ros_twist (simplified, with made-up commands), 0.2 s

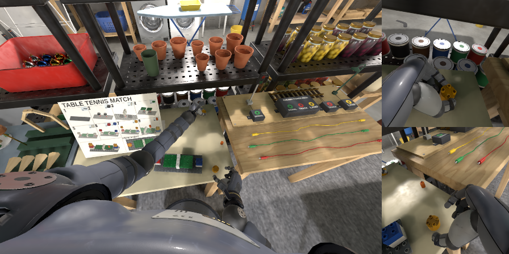R 329 -81 812, 47 49 -73, 72 -69 0, 36, tips 15 11 124, 15 82 125, 6 44 74, -10 40 66, -22 39 59. L 703 65 780, 42 -59 -69, -81 -58 0, 14, tips 15 -25 124, 15 -66 125, 6 -44 72, -10 -40 64, -21 -39 58. Camera 120 15 1454, 55 12 -83, 22 -98 0

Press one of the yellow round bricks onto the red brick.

right_twist: {linear: {x: 0.000, y: 0.000, z: 0.000}, angular: {x: 0.00, y: 0.00, z: 0.00}}
right_gripper: {position: 0.036}
right_thumb: {thumb_x: 0.000, thumb_y: 0.000, thumb_z: 0.000}
right_index: {index_x: 0.000, index_y: 0.000, index_z: 0.000}
right_middle: {middle_x: 0.000, middle_y: 0.000, middle_z: 0.000}
right_ring: {ring_x: 0.000, ring_y: 0.000, ring_z: 0.000}
right_little: {little_x: 0.000, little_y: 0.000, little_z: 0.000}
left_twist: {linear: {x: -0.046, y: 0.003, z: 0.072}, angular: {x: 0.02, y: 0.01, z: -0.09}}
left_gripper: {position: 0.000}
left_thumb: {thumb_x: 0.005, thumb_y: -0.031, thumb_z: -0.014}
left_index: {index_x: 0.006, index_y: 0.022, index_z: -0.015}
left_middle: {middle_x: 0.000, middle_y: -0.001, middle_z: -0.014}
left_ring: {ring_x: 0.000, ring_y: 0.000, ring_z: -0.009}
left_little: {little_x: 0.000, little_y: -0.005, little_z: -0.006}
